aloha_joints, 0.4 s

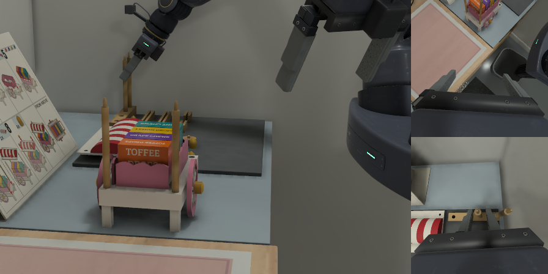R joints 38 50 3 59 4 30 -40, 633 -567 132, 57 -6 -82, -11 -99 0, 30. L joints 37 2 -3 97 12 74 -107, 356 403 315, 22 -41 -89, -88 -47 0, 110. Torso joints 565. Base. Camera 546 1111 444, -7 -96 -28, -100 7 2
[0.649, 0.041, -0.057, 1.696, 0.218, 1.293, -1.873, 1.00, 0.661, 0.865, 0.045, 1.027, 0.076, 0.530, -0.700, 0.27, 0.565, 0.000, 0.000, 0.000]

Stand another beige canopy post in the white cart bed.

[0.649, 0.041, -0.057, 1.696, 0.218, 1.293, -1.873, 1.00, 0.661, 0.865, 0.044, 1.027, 0.076, 0.531, -0.700, 0.00, 0.565, 0.000, 0.000, 0.000]
